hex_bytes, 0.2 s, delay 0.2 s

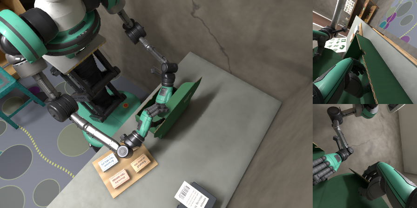R 39 760 367, 90 21 39, -15 -68 72, 28, tips 15 25 125, 21 69 126, 4 69 125, -13 69 121, -28 70 109. L 57 938 479, 30 92 -25, 56 4 83, 38, tips 14 -27 123, 19 -83 125, 4 -77 125, -12 -81 121, -27 -83 109. Base. Camera 1755, 1 88 48, 100 -1 0

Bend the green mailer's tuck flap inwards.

79C8747067C57AC736ABC8007E47F38018277FD80081C80080081E8008008138008008008008008008007D48008108017FF7F3804800800800800800800800800800800800800
